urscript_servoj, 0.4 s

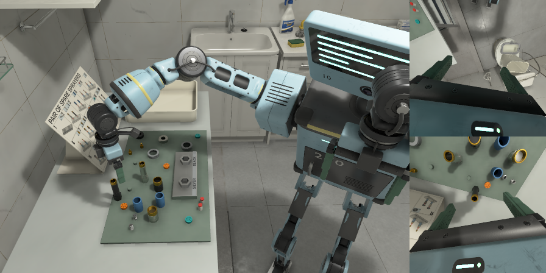R joints -10 127 -2 65 138 -69 6, 471 -652 173, -1 -1 -100, 48 88 -2, 110. L joints 150 10 -75 76 119 -115 76, 431 23 450, 0 0 -100, 0 100 0, 110. Torso joints 399. Base. Camera 931 -19 912, -65 -40 -64, -52 85 0
servoj([-0.1683, 2.2191, -0.0411, 1.1349, 2.4097, -1.2041, 0.1079]) # right
rq_move(0) # right
servoj([2.6133, 0.1752, -1.3161, 1.3232, 2.0734, -2.0080, 1.3350]) # left
rq_move(0) # left
set_torso([0.399])
set_base([0.000, 0.000, 0.0000])

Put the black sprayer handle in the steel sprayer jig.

servoj([-0.2743, 2.1943, 0.0137, 1.0629, 2.4167, -1.1783, 0.0624]) # right
rq_move(146) # right
